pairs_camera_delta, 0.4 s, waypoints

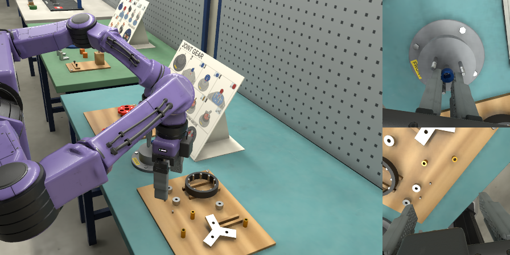R -50 118 814, -6 88 48, -28 45 -85, 94. L -113 42 1085, -6 88 48, 100 7 -1, 17. Base. Camera 1490, 6 -87 -48

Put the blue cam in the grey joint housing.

R: position x=+0 y=+0 z=+0 | L: position x=-1 y=+16 z=+10 rotation rx=+0.0 ry=+0.0 rz=-0.1 grip=-6 | base forward=+0 left=+0 turn_left=+0.0
